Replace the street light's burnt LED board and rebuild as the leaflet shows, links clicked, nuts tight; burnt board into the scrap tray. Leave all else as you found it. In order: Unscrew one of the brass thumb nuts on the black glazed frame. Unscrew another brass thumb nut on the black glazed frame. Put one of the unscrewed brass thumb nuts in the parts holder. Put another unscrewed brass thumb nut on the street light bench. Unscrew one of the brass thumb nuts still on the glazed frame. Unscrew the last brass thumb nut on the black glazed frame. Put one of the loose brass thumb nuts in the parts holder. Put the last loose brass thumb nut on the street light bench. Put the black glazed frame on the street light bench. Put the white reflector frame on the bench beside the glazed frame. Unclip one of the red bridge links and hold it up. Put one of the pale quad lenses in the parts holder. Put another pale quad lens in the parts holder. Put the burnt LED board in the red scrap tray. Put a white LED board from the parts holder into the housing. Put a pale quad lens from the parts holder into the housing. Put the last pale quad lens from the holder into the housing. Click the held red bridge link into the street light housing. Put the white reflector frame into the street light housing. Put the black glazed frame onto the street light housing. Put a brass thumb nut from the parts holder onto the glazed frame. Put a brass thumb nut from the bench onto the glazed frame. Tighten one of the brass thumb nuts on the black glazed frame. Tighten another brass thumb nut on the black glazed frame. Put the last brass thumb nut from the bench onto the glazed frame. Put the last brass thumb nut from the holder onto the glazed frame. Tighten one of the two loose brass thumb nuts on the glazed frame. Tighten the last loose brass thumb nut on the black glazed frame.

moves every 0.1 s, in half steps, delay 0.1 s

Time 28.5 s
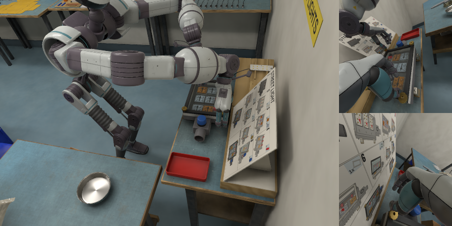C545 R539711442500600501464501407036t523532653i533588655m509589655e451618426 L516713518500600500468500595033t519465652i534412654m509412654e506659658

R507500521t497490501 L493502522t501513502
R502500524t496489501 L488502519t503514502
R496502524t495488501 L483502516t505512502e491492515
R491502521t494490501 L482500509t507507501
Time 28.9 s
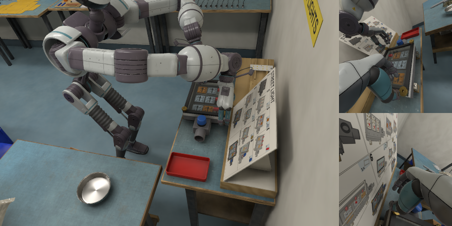C545 R542711445500600500464500407038t525530653i533588655m509589655e454618429 L517713522500600500468500595041t516473653i534412654m509412654e504659662

R488500517t493493500 L481498505t507503501
R487500516t493499500 L480500503t507498500
R489500515t494502500 L481500505t505495500
R497500521t496505500 L483500516t503493500
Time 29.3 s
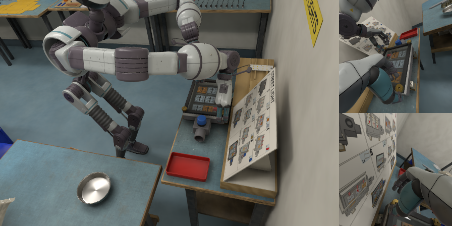C545 R540711449500600500464500407050t520518654i533588655m509589655e454617429 L513713524500600499468501595049t522482654i534412654m509412654e503658663

R507500527t499506499 L488500526t501492500
R508500523t503506499 L493500522t498494499
Rt504505500 Lt497497499
Rt504503500
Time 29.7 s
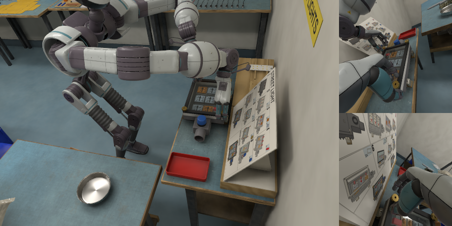C545 R541711454500600500464500407043t517525653i533588655m509589655e456618431 L510713527500600499468501595041t524474654i534412654m509412654e500658667

Lt498500500
hold
hold
R495500487 L505500486
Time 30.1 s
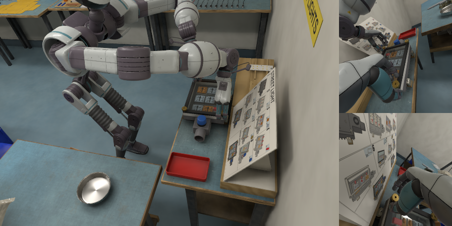C545 R541711453500600500464500407040t521528653i533588655m509589655e456618431 L510713527500600500468500595040t522473653i534412654m509412654e500658667

R489500474 L508500473
R485500475 L503500470
R484502485 L495500479
R484502492 L492500483t501493499
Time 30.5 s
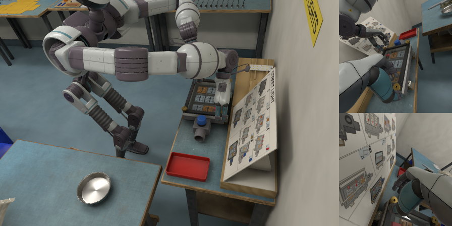C545 R539711450500600500464501407045t521523654i533588655m509589655e454617429 L511713524500600500467500595046t520478654i534412654m509412654e503659664

R484502492t499508499 L492500483t502490499
R484500487t499510499 L493502481t502489499
R485502483t499511499 L497502478t501487498
R489502480t501513499 L503500479t500486498
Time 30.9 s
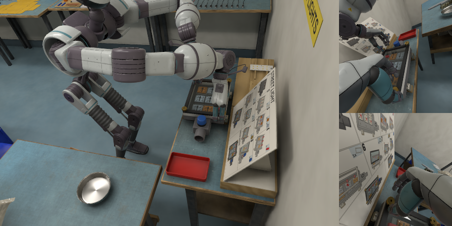C545 R536711450501600500464501407048t520521654i533588655m509589655e452617427 L509713521500600500467500595047t522480654i534412654m509412654e504659661

R495502479t503514498 L509500479t498485498
R501500477t506513498 L514500482
R505500478 L517502487t495493499e507496488
R510500481t507504500 L521502493t495498499e506490490
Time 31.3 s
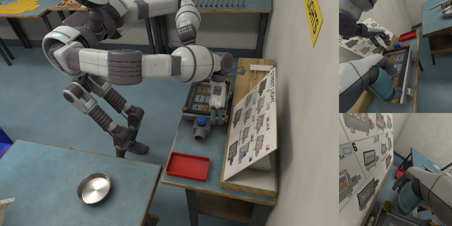C545 R534711447500600500464501407038t517530653i533588655m509589655e449616424 L509713517500600500467500595036t525468653i534412654m509412654e507660657

R513500484t506499501 L520500497t496502500e503494495
R514500490t504496501 L519500501t498505501
R515500494t502495501 L516500506t499507501
R518500498t501494501 L514500513t499508501
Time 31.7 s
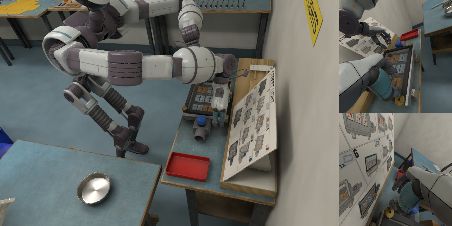C545 R536711443500600500464501407032t524536652i533588655m509589655e449617424 L514713516500600500468500595031t521464652i534412654m509412654e507659656

R519500501t500492501 L512500516t499509501
R516502508t499492501 L509502518t499510502
R515500511t498493501 L503504522t499512502
R512500516t497493501 L495504522t500513502
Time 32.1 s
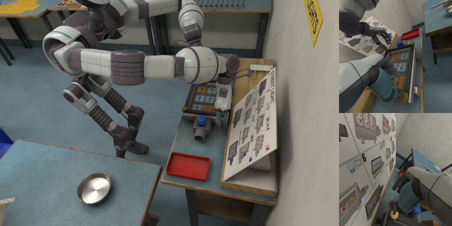C545 R539711442500600501464501407036t525532653i533588655m509589655e451618426 L517713518500600500468500595032t520465652i534412654m509412654e506659658

R507500519t497492501 L489504521t502514502
R505500521t496492501 L486502518t504513502
R505500521t495492501 L481502515t506511502
R515500517t494493500 L479500507t507506501
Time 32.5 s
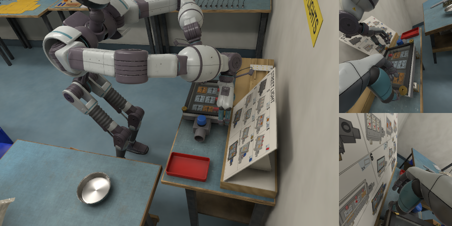C545 R542711445500600500464500407040t525529653i533588655m509589655e454618428 L516713522500600500468500595043t516476653i534412654m509412654e504658662

R522500513 L480500503t507501500
R513500517t498501500 L483500498t506496500
R494500524t501505500 L487502497t503494499
R478500528t502505500e499486502 L486500493t502492499
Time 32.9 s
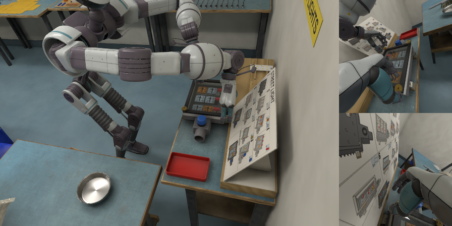C545 R545711448500600500464500407046t519522653i533588655m509589655e456620432 L513713523500600500468501595050t522482654i534412654m509412654e503659663

R473500523 L485500491t502490499
R481500513 L488498486t501489499
R493502504 L492500483t501489499
L497500480t500488499
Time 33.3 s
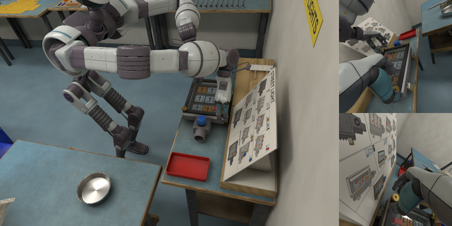C545 R541711454501600500464500407041t521527654i533588655m509589655e456617432 L510713522500600500468500595047t524479654i534412654m509412654e504659662

Rt500501500 L501500481t499488499
L506500482t497488498
L510500483t495491498
L515500486t494494499
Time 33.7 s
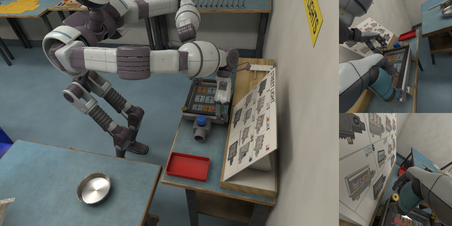C545 R541711454500600500464500407041t521527654i533588655m509589655e456617432 L509713519500600500467500595038t527470653i534412654m509412654e506660658

L518500489t494498499e508492490
L519500495t494501500
L520500499t494504500
L522500505t495506501
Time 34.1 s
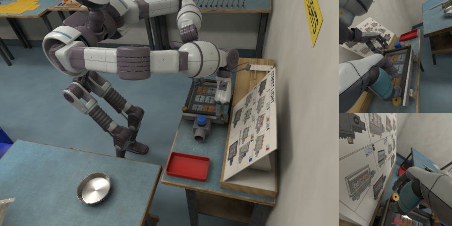C545 R541711454500600500464500407041t521528654i533588655m509589655e456618432 L512713516500600500467500595031t523464652i534412654m509412654e507659656

L519500510t495507501
L514500515t496509501
L511502518t497510501
L510502522t499512502
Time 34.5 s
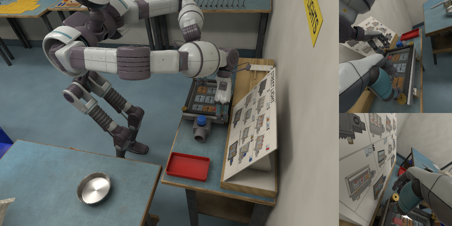C545 R541711454500600500464500407041t521528654i533588655m509589655e456618432 L515713517500600500467500595032t520465652i534412654m509412654e507659657

L510502522t500513502
L517502518t502513502
L522502513t504509501
L511500520t503501500
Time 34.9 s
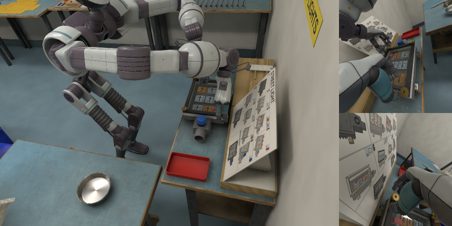C545 R541711454500600500464500407041t521528654i533588655m509589655e456618432 L518713521500600500468500595043t518476653i534412654m509412654e505659661

L491500529t502496500
L472500530t501494499
L465500523
L460500512t501497500
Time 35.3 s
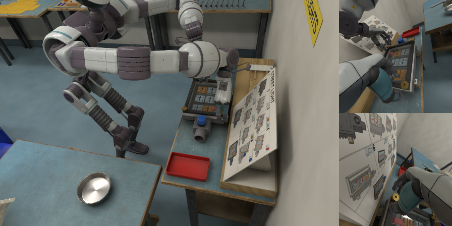C545 R541711454500600500464500407041t521528654i533588655m509589655e456618432 L518713526500600500468501595042t521475654i534412654m509412654e502658665

L464500503e497496503
L477500498e500494502
L491500498
R500500500
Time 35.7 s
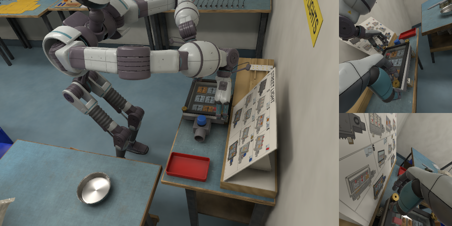C545 R541711454500600500464500407041t521528654i533588655m509589655e456617432 L511713527500600499468501595040t521472653i534412654m509412654e500658667

hold
R500500498 L501500498
R494500485 L505500486
R489500474 L508500475
R486500477 L503500472
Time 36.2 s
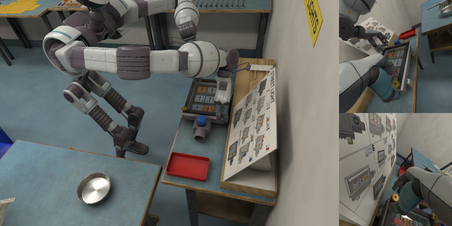C545 R540711453500600500464500407041t521528654i533588655m509589655e455617431 L511713527500600499468501595039t521472653i534412654m509412654e501658666

R482500486 L495500479
R481502490t500506499 L492500483t500494499
R483502490t500508499 L492500483t501491499
R484500485t500510499 L493500481t501489498
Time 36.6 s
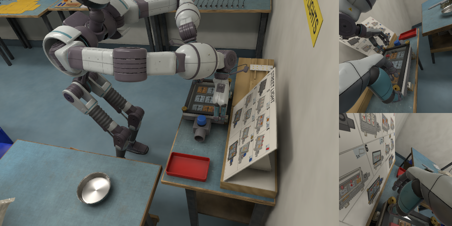C545 R537711450501600500464501407047t522521654i533588655m509589655e452617428 L511713523500600500467500595047t521480654i534412654m509412654e504659662

R485500481t500512498 L495500479t501487498
R490502476t501513498 L501500477t500485498
R498502474t504514498 L507500480t498485498
R504502474t506512499 L514500482t497488498
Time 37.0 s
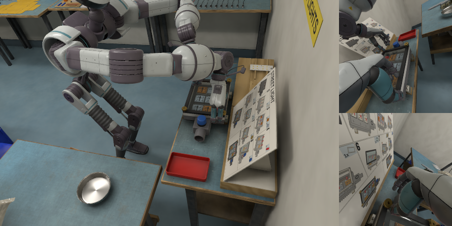C545 R534711448500600500465500407046t517523653i533588655m509589655e450616425 L509713520500600500467500595045t524477654i534412654m509412654e505660659

R511500477t507507499 L517502485t496493498
R514502480t507502500 L520502489t495497499
R514502482t503497501 L518500489t496501500
R505500478t499493502 L512500481t499506501
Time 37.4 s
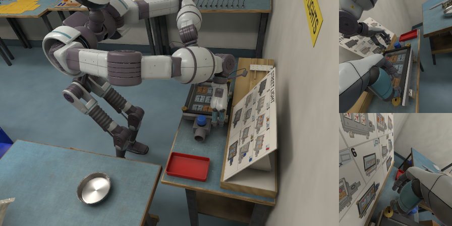C545 R535711443500600501464501407032t523536652i533588655m509589655e449617423 L512713516500600500467500595031t522464651i534412654m509412654e507660656

R500498473t498493501 L501500473t501508502e515498476
R518500481t498495501 L480500484
R543500498 L460498506t501504501
R549500525 L458500531
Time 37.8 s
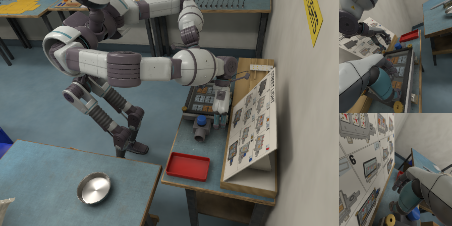C545 R537711438500600500464501407039t522529653i533588655m509589655e449617423 L512713512500600500468500595038t521470653i534412654m509412654e509660652

R540498544 L470500547
R520500555 L488500552
R499498554e519494526 L502500549
R479500547e505486511 L519500543
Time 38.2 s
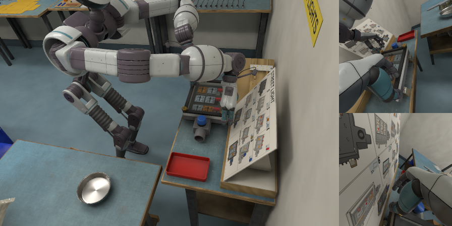C545 R545711444500600501464500407040t522528654i533588655m509589655e456620431 L506713519500600499468501595039t521472653i534412654m509412654e505660660

R468500539 L531500534
R476502520 L524500521
R491500506
R500500500
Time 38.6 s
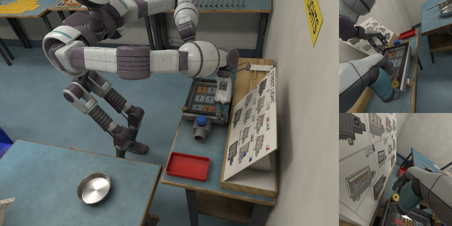C545 R541711453501600500464500407040t522528654i533588655m509589655e456617431 L510713527500600499468501595039t521472653i534412654m509412654e500658667

hold
R500500500500504500500t500503500i500497500m500498500 L502500500502504500500t500498500i500501500m500501500e504488499
R500500500500532500500t500506500i500494500m500495500 L500500500502530500500t500495500i500504500m500505500e504478501
R500500500500562500500m500495500 L500498500500556500500t500495500
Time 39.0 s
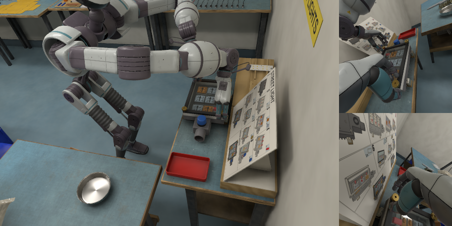C545 R541711454500600500463500407040t522528654i533588655m509588655e456617432 L510713528500600500469500595039t521472653i534412654m509412654e500657667

R502502501500578500500t500502499i500498499m500499499 L502500500499570502500t500496500i500504500m500504500
R504502499500580502500t500509498i500495499m500496499 L504500499499574502500t500496499
R502502500500578502500t499500500i500499500m500498500 L502500500500574502500t500501500i500501500e523504468
R500500498500578500500 L500500498500578502500t500497500i500501500m500502500e530496455
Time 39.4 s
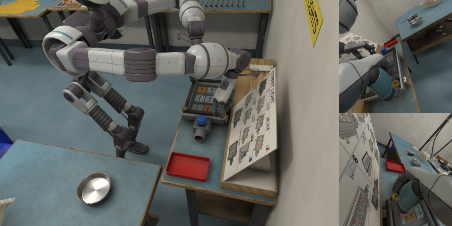C545 R541711454501600500423501436029t522534653i533582654m509584654e461625437 L511713528501600500514500599029t521466653i534417654m509417654e502656665

R498500499500578500500 L498500499500582502500t501489498i499505499m500506498
R500500498500582500500i500501500 L500498498500588502500t500498500i500501500m500501500e540508428
R500504498502590501500 L500500498502600501500t500503500m500499500
R501502498502600500500 L501500496502610501500t499505501m500497501e550508395
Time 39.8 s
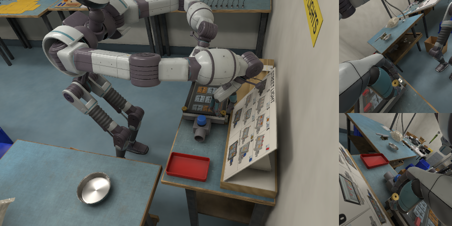C545 R540711454501600500402501482028t521534653i533582655m509582654e463632438 L511713528501600499560500580022t522463653i533419654m509421653e508657654

R501502496502604500500e473518459 L499500494502614501500
R497500497502606500500 L499498496502614500500t500501500
R498498499502606500500 L500498498504616499500e536496386
R498498499503606497500 L500500498504616499500
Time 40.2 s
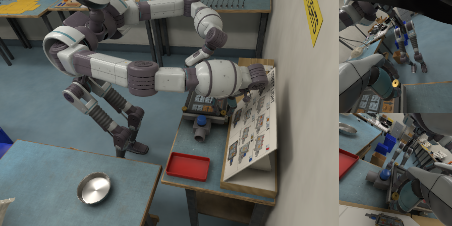C545 R541712453500600499420501559029t521533653i533582655m509582654e459636431 L511713528500600498600500505028t521467653i534418654m509418654e517658633

R500498498503604497500 L499500494504612499500e526452405
R498496499503598497500 L497500497505604497500e521406420
R498498499503564497500 L500496498505570497500e513414445
R498498500505526497500 L498498500504530499500
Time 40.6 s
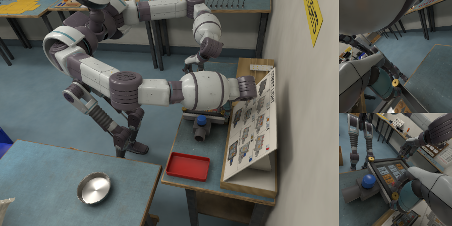C545 R541711453499600498481501598029t521533653i533582655m509582654e444635414 L511713527500600498573499431028t521466653i534418654m509418654e522649615

R501500504503506497500
R503502503
hold
hold
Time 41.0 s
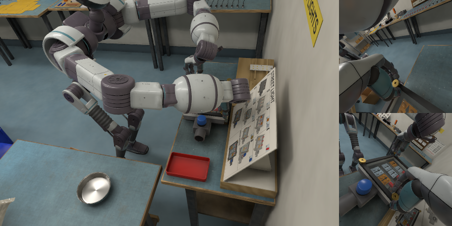C545 R541711454500600500493500600029t521533653i533582655m509582654e440634411 L511713528500600500563500422028t521466653i534418654m509418654e523644612

hold
L498498500
R500500498
L500500500
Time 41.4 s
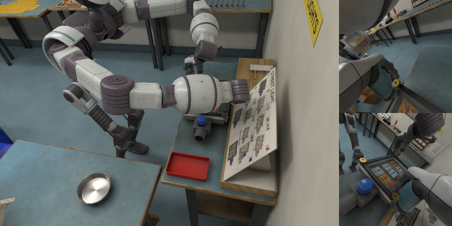C545 R540711453501600500493500600029t521533653i533582655m509582654e440634411 L511713527500600500563500422028t521466653i534418654m509418654e523644611

L500500498
hold
hold
Rt500504500i500497500m500497500 Lt500498500i500502500m500502500e500488500
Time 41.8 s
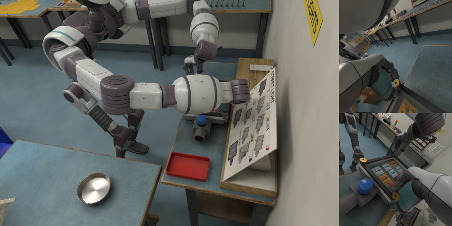C545 R540711453501600500493500600029t521533653i533582655m509582654e440634411 L511713527500600500563500423028t521466653i534418654m509418654e523644611

R500500500500498500500t500506500i500495500m500495500 L500500500500498500500t500496500i500504500m500504500e500480500
Rt500506500i500495500 Li500504500m500504500e500476500
R500500500500498500500t500506500i500495500m500495500 Lt500496500i500504500m500504500e500480500
Rt500501500i500499500m500499500 L500500500500498500500t500497500i500499500m500504500e500476498
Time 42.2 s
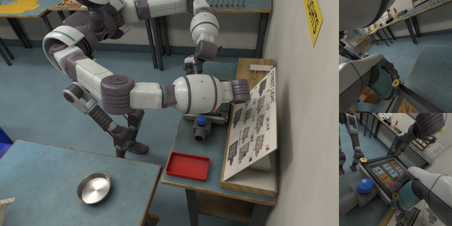C545 R540711453501600500492500600020t521538654i534579655m509579655e440634411 L511713527500600500564500423022t522463653i534421655m509421654e523641611

R500500500500498500500t501509497i499495498m500496498 Lt500501500i500499500m500504500e500478498
Rt502518494i499491497m500492496 Lm500504500e499474496
R500500498500498500500t503524492i498488496m499489495 L500500500500498500500t500499500i500501500m501500500e499478496
Ri498490497 Lt501491498i499505499m500502499e499478496
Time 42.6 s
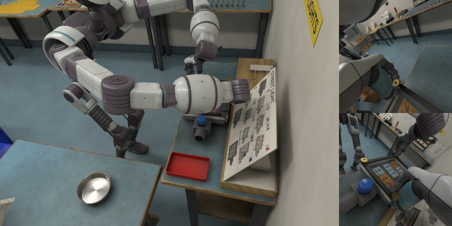C545 R540711453501600501491500600017t521540653i534577654m509577654e440635411 L511713527500600500565500424020t522463653i534420655m509425654e523636610

R500498500498490500500i498489497m499489496e511494510 L500500500500490500500t501484496i499508498m500506497e496472501
R500498500498454500500 L500498500500452500500t501484496i499509498m499507497e495472520
R500498502500414500500t502521493 L500498502498412500500t501485496
R500500502498394500500 L501500504498390500500t501485496
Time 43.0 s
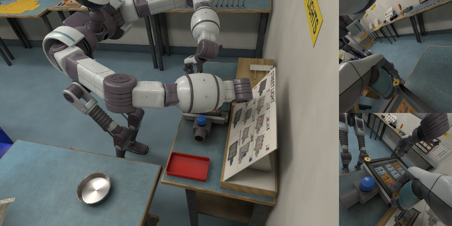C545 R540711453501600500477500597015t522542653i534577655m508578655e444635414 L511713527501600501575500434016t522460653i534421655m509426654e522631611

R499500502496390501500 L499500504498384500500t502483495i498510497m500506498
R499500502497388503500e565494587 L497498503498384500500t503480494i498510497m500508497e469514609
R498500500497388503500 L497498503496386501500t504478492i498511496m500509496e464500614
R498498500496388501500 L497500503496386501500
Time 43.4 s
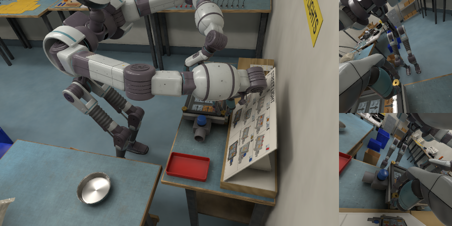C545 R541711453502600502415500553014t522541653i534575654m508577654e458636431 L511713527501600502600499509015t520461653i534423655m509427654e519634630

R496500499496390501500 L494500501496386501500e452492613
R495500497496402501500 L494498501496398501500m499507497
R495500497496414501500 L494498501496410499500
R495500497496420499500 L494500500498420499500
